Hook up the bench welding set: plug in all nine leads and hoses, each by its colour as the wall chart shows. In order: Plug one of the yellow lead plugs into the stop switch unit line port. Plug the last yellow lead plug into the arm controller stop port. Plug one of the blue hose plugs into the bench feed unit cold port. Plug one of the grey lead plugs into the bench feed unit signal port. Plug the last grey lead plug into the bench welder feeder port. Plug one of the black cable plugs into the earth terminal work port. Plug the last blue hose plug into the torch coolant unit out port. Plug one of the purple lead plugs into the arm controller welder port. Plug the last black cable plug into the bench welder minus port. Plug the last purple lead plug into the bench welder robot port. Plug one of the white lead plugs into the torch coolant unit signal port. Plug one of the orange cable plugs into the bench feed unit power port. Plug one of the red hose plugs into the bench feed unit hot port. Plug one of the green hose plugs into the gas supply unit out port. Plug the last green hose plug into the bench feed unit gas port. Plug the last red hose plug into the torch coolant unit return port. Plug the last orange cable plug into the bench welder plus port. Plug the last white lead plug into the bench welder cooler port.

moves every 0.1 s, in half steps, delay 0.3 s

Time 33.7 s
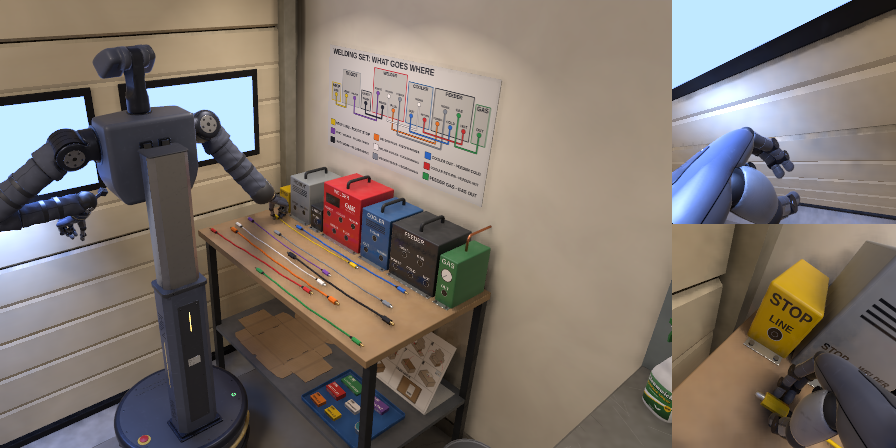C526 R436778826493599510576499565015t515532625i524561626m506563625r490540566l479539560e433707728 L267741690498598519594509466023t515472624i524434625m506434625r490460566l479461560e238689613

Rt501507498i499495498m500500499
Rt501516495i499491497m500498498r500500497l500500498
Rt502522493i498489497m500495498l501500497
R500506498t503522492i498489496m500492497r500500497
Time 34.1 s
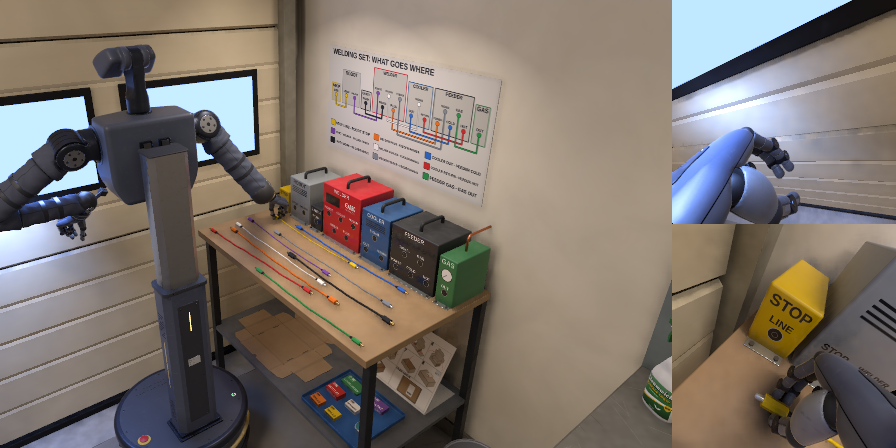C526 R436778826493599510576499565013t515531625i524559626m506560625r490540566l479539560e433707728 L267741690498598519594509466023t515472624i524434625m506434625r490460566l479461560e238689613

Rt503521493i498488496r500500497l501501497
R500506498t503520493r500500497
Rr500500497l500500498
Rr500500497l500500498
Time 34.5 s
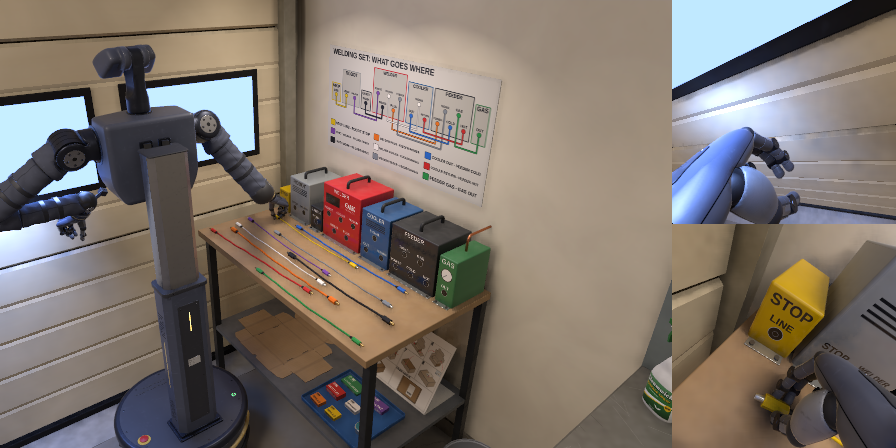C526 R436778826492599510576499565010t514534624i524559626m506560624r490540563l479539557e433707728 L267741690498598519594509466023t515472624i524434625m506434625r490460566l479461560e238689613

hold
R500502498r500501497l500501498
R500486498e513490499
R498464498
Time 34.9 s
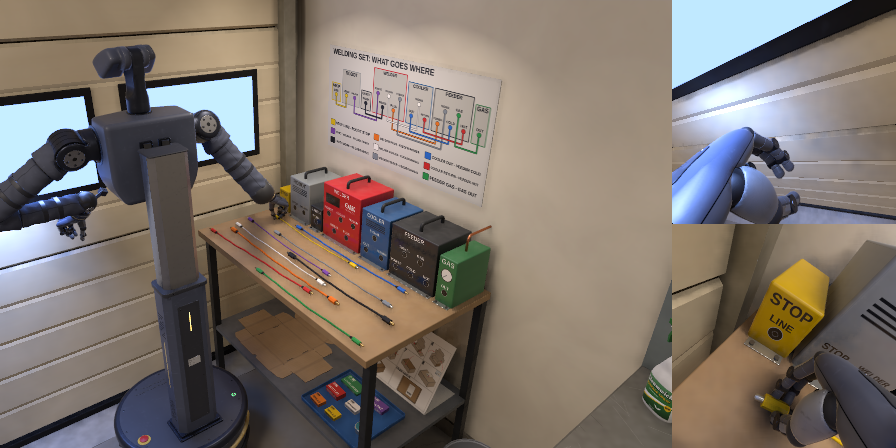C526 R436778826492599510576499564010t514534624i525558626m507560624r491540559l479540553e433707728 L267741690498598519594509466023t515472624i524434625m506434625r490460566l479461560e238689613

R492438498498508502500t504520493r499501499l500501499
R484428496497518503500
R476440497496528507500
R470460495494534509500r500502499
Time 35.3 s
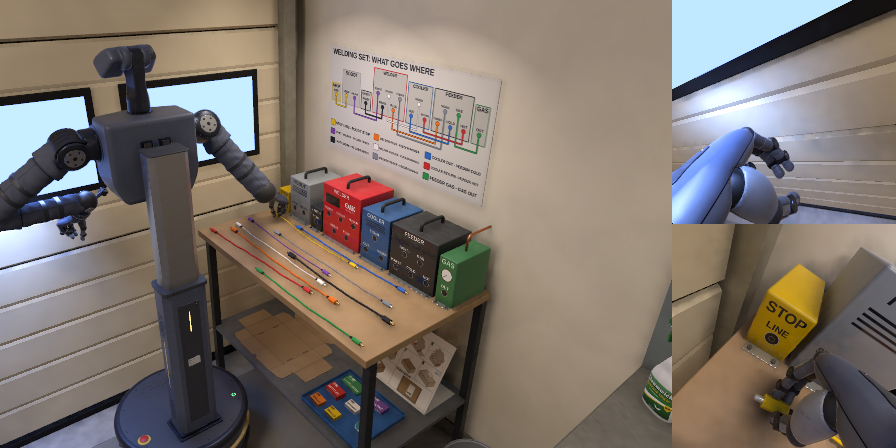C526 R435771825492599509578501562010t514534624i525558626m507560624r490541557l479541552e436705727 L267741691498598519594509466023t515472624i524434625m506434625r490460566l479461560e238689613

R474478498494536509500
R481488502494536509500e471514528
R487494503496536509500e473512529
R489496504498536510500
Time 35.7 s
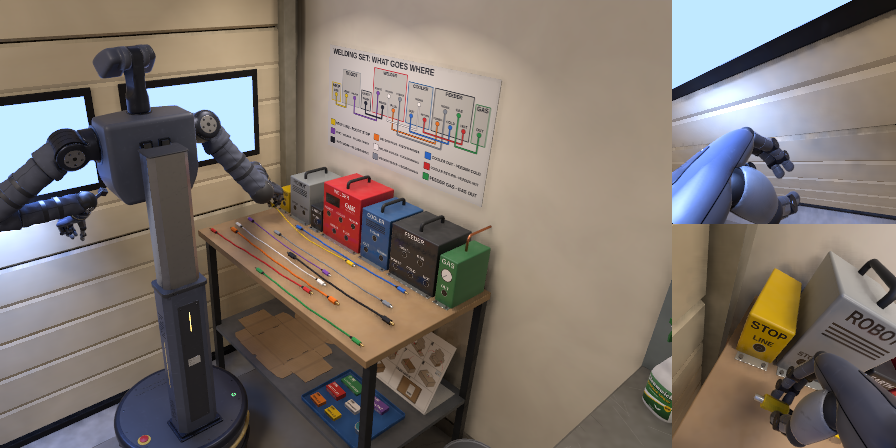C526 R430761824488599509590507542010t515534624i525558626m507560624r490543556l478542551e431708730 L267741690498598519594509466023t515472624i524434625m506434625r490460566l479461560e238689613

R489500502498536510500
R491500504498536510500
R493502505498536510500
R493504505498536510500
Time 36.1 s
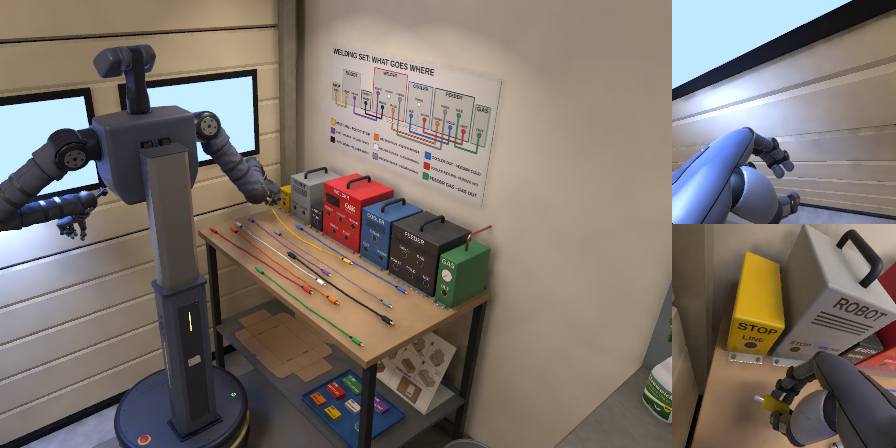C526 R427760825484598510597514519010t515534624i525558626m507560624r490543556l478542551e426710735 L267741690498598519594509466023t515472624i524434625m506434625r490460566l479461560e238689613

R493506505500536510500
R495504505502536511500
R495504505502536509500
R495506505502536509500
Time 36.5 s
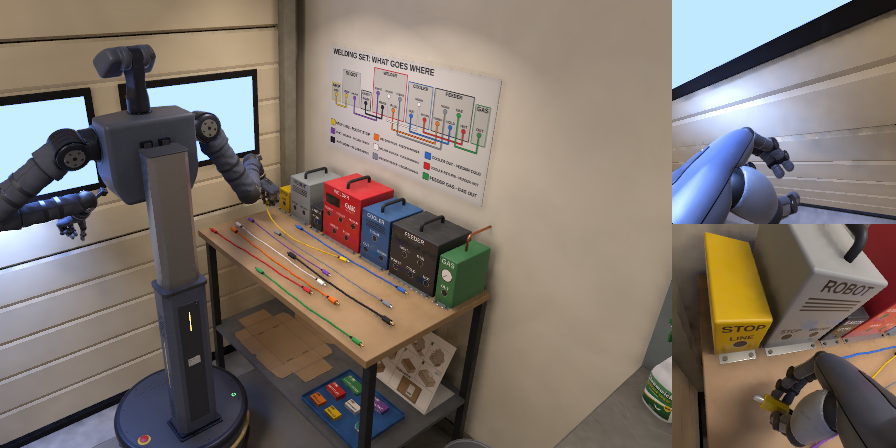C526 R425761826479597515597523488010t515534624i525558626m507560624r490543556l478542551e417713741 L267741691498598519594509466023t515472624i524434625m506434625r490460566l479461560e238689613

R495508505502536509500t505521493i497488495e479500520
R496506507504536509500
R498506508504536509500
R498510508505536507500
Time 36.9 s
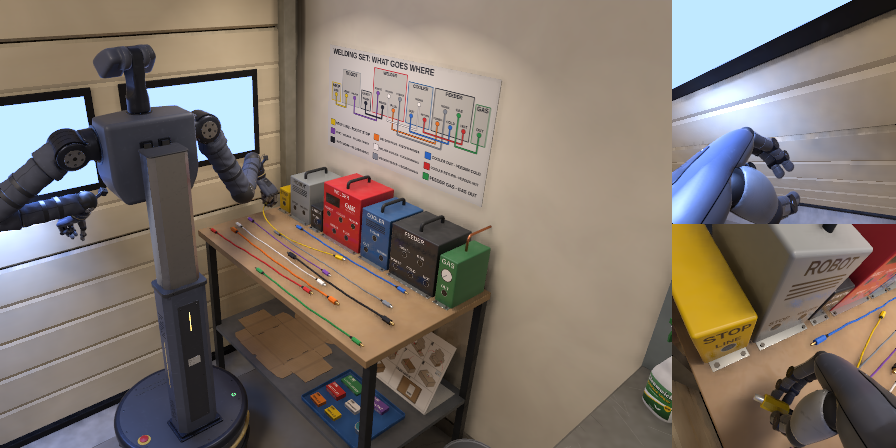C526 R424763828477595523588530463010t515534624i525558626m507560624r490543556l478542551e411714745 L267741690498598519594509466023t515472624i524434625m506434625r490460566l479461560e238689613

R500512510506534508500
R503516515506534508500
R517528526505532505500
R529536535505526505500
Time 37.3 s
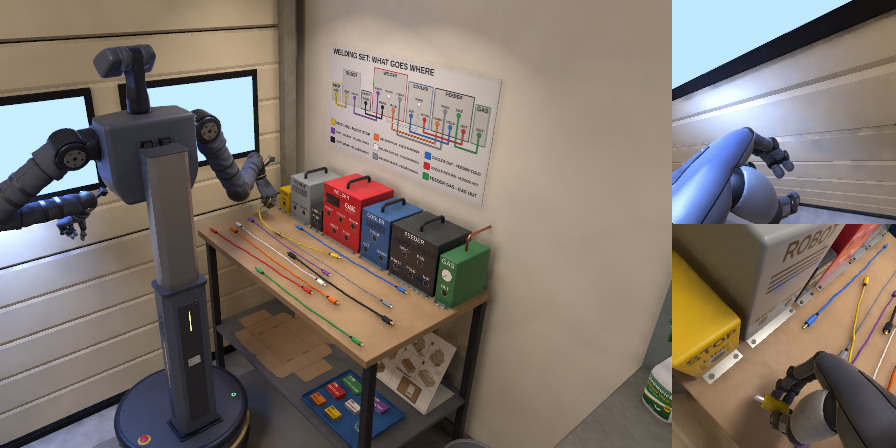C526 R424764830479592531575536444010t515534624i525558626m507560624r490543556l478542551e407715748 L267741690498598519594509466023t515472624i524434625m506434625r490460566l479461560e238689613

R521524523503516503500
R506508508
hold
hold
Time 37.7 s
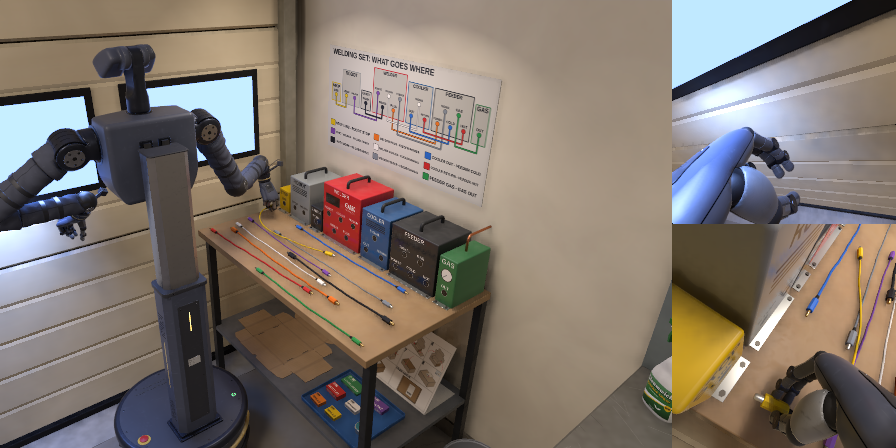C526 R428771836482590539559542431010t515534624i525558626m507560624r490543556l478542551e403712757 L267741691498598519594509466023t515472624i524434625m506434625r490460566l479461560e238689613

hold
hold
R519500515497506505500
R535498527494510507500
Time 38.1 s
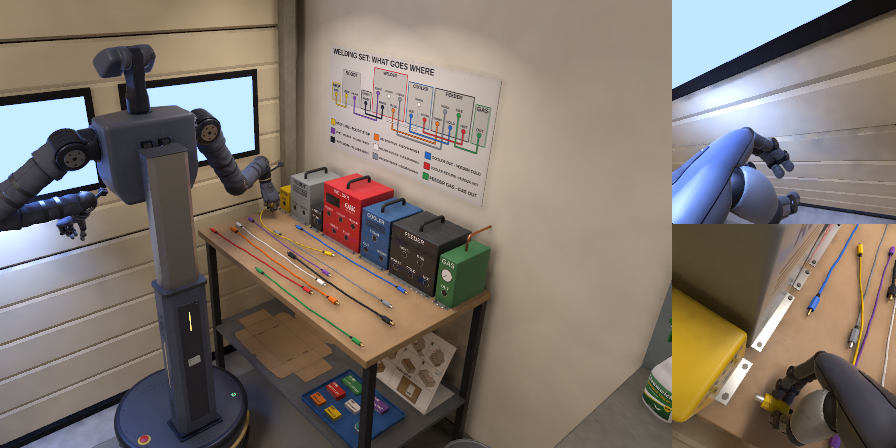C526 R428771836483590540559542431010t515534624i525558626m507560624r490543556l478542551e403711757 L267741690498598519594509466023t515472624i524434625m506434625r490460566l479461560e238689613

R535496527495508505500
R526498520
R515498514
R509498506
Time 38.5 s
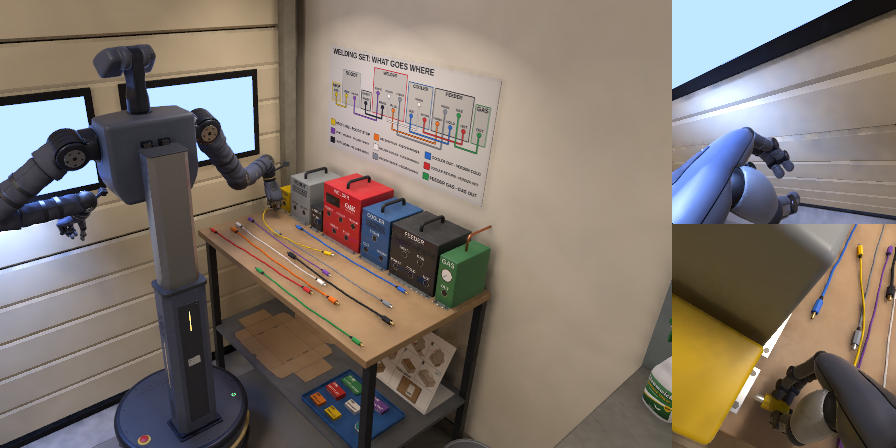C526 R434771840481591538553542426010t515534624i525558626m507560624r490543556l478542551e405706764 L267741691498598519594509466023t515472624i524434625m506434625r490460566l479461560e238689613

R507498506
R508500508
R508500508
R508498508t506520493
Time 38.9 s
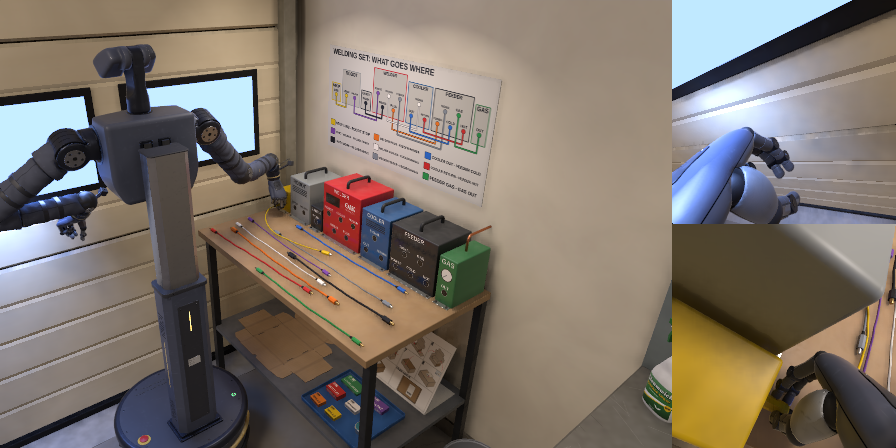C526 R436770843481591538553542426010t515534624i525558626m507560624r490543556l478542551e407703768 L267741690498598519594509466023t515472624i524434625m506434625r490460566l479461560e238689613

R507498506
hold
hold
R506498510t507524491i496485495m499490496
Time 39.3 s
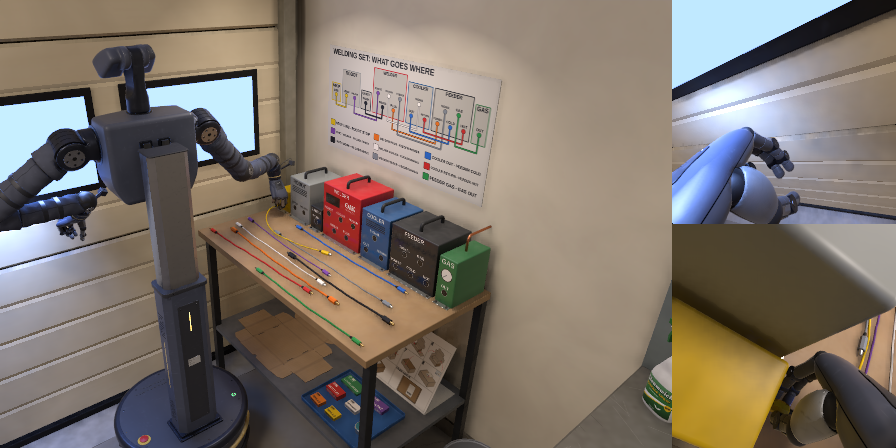C526 R437770843481591538553541426010t515534624i525558625m507560625r490543556l478542551e407701769 L267741690498598519594509466023t515472624i524434625m506434625r490460566l479461560e238689613

R509498514t508529487i496483493m499488494
R513496515t508530486i496482492m499487494
R514496518t508530487
R514496520
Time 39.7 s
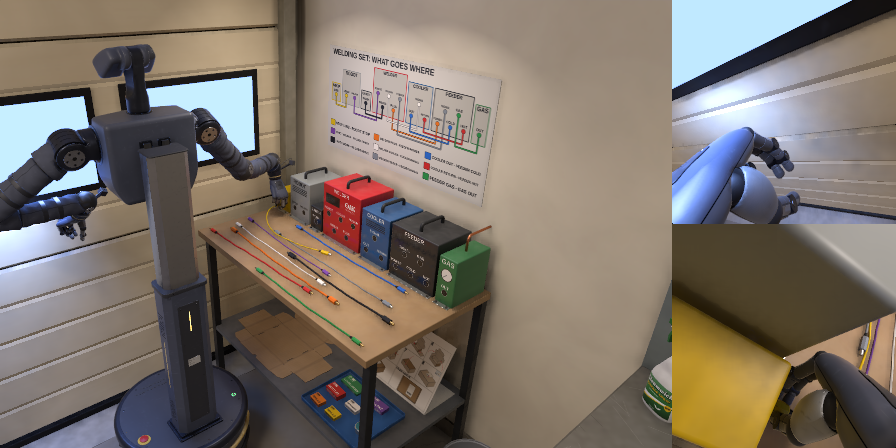C526 R438770844481591537553541426010t514534624i524559626m506560625r490543556l478542551e407700771 L267741690498598519594509466023t515472624i524434625m506434625r490460566l479461560e238689613

R516496518
hold
hold
hold
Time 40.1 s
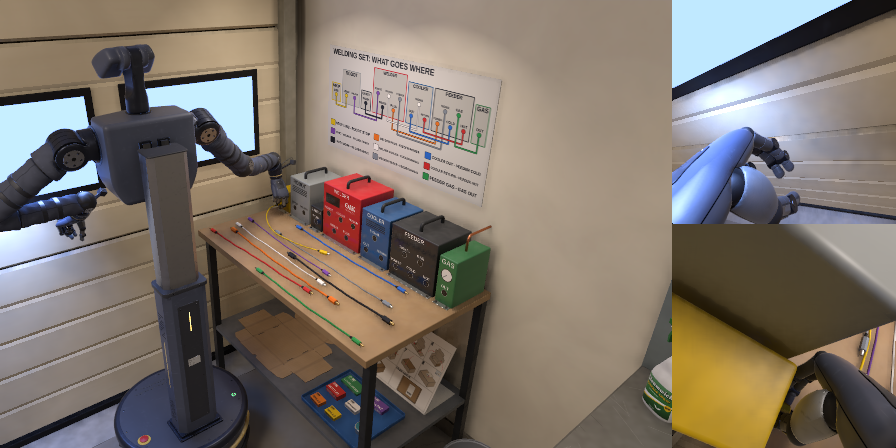C526 R439770845481591537553541426010t513535624i523559626m506560625r490543556l478542551e408697773 L267741690498598520594509466023t515472624i524434625m506434625r490460566l479461560e238689613

R502498502t510526489i498483493m499488495
R494500492t510524490i498484494m499489495
R494502492t508523491m499490496
Rt506522491i497485494m500491496
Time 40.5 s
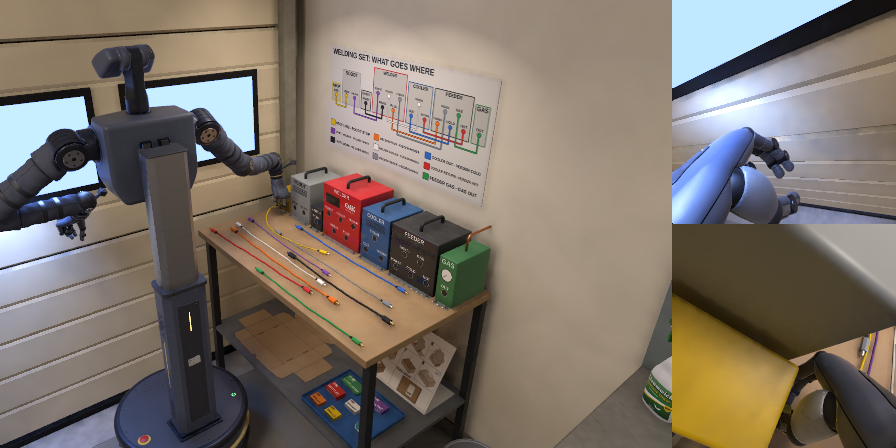C526 R439770845481591537553541426010t513535624i523559626m506560625r490543556l478542551e408697773 L267741690498598520594509466023t515472624i524434625m506434625r490460566l479461560e238689613

R497500493
Rt505522492i497486495
Rt505521492m499492497
Rt503516495i498490497m499494498
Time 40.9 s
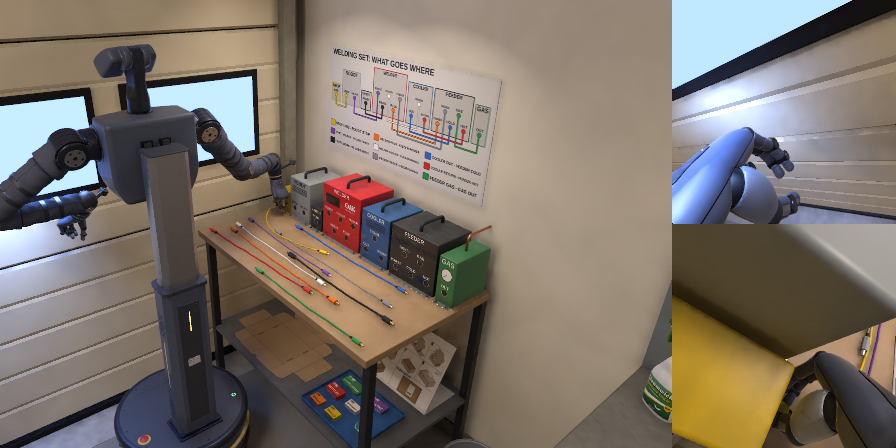C526 R438770844482591538553542427010t516534624i524559626m506560625r490543556l478542551e407701770 L267741691498598519594509466023t515472624i524434625m506434625r490460566l479461560e238689613

Rt501506499i500496499m500498499
Rt500499500i500501500m501501500
Rt500499500i500502500m500502500
Rt500498500i500504500m500503500
Rt500497500i500504500m500504500
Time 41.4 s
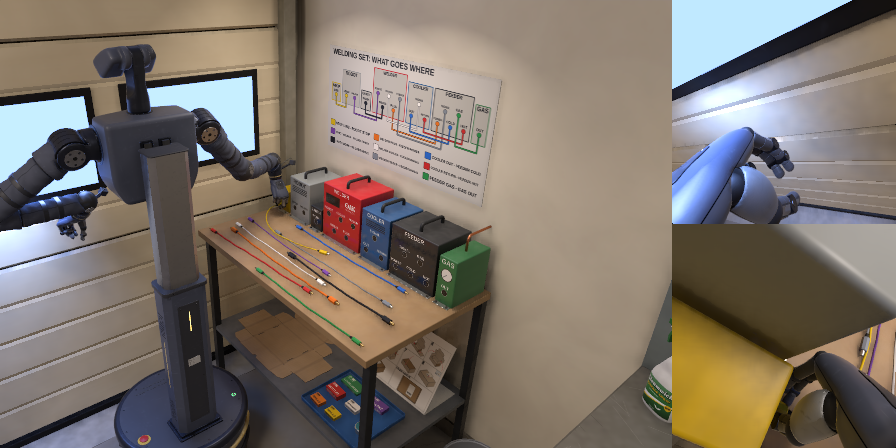C526 R438770844482591538553542426013t517532625i524559626m507561625r490543556l478542551e407701770 L267741691498598519594509466023t515472624i524434625m506434625r490460566l479461560e238689613

Rt499496499i500505499m500504500r500498504l500499502
Rm500502500r500499504l501498506
Rt499499500r500498507
Rt499500500l500500502
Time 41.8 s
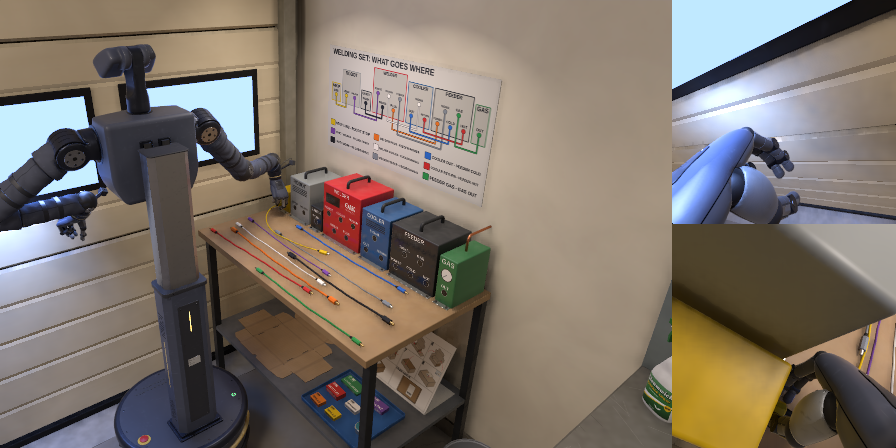C526 R438770844481591538553542426021t516529625i524564626m507565625r490542557l478541552e407701770 L267741690498598519594509466023t515472624i524434625m506434625r490460566l479461560e238689613

Rr500499505l500500502
Rr500500502
R500498500r500500502l501499503
R499488494l500500501
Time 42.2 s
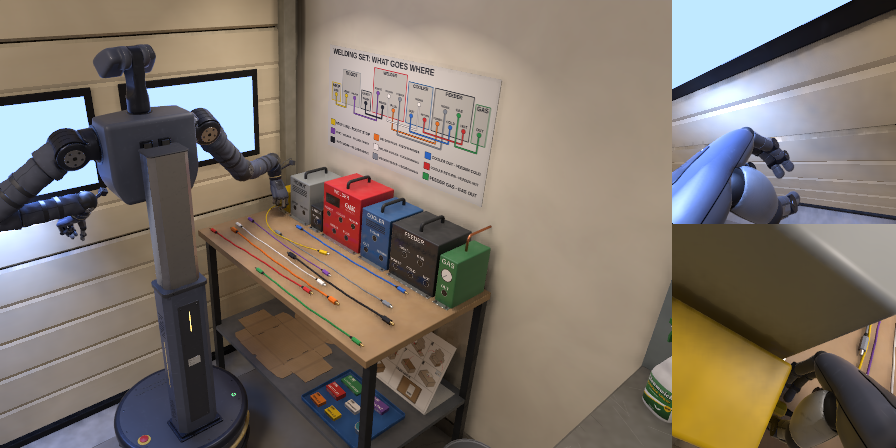C526 R438770844481591538553542426023t515528624i524566625m506566625r490540564l478540557e407701770 L267741690498598519594509466023t515472624i524434625m506434625r490460566l479461560e238689613

R499480485l500500501
R490474473
R476470462
R458474449
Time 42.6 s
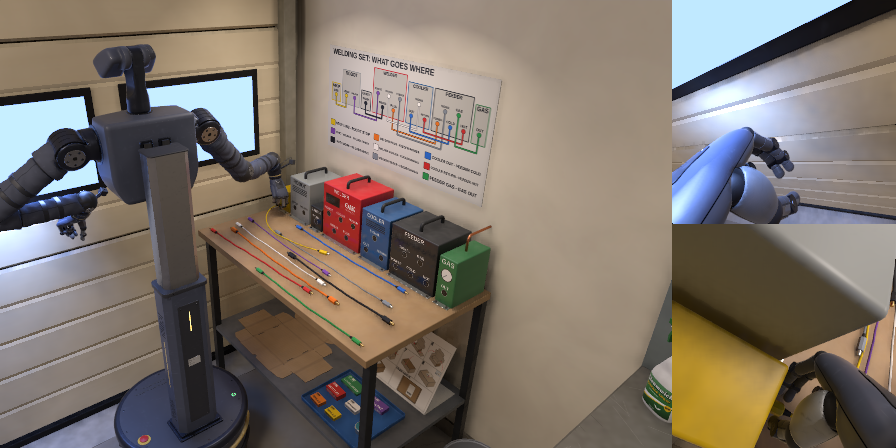C526 R438768842481591538553542426023t515528624i524566625m506566625r490540566l479539559e407703767 L267741691498598519594509466023t515472624i524434625m506434625r490460566l479461560e238689613

R449482445e483542439
R465492463
hold
hold
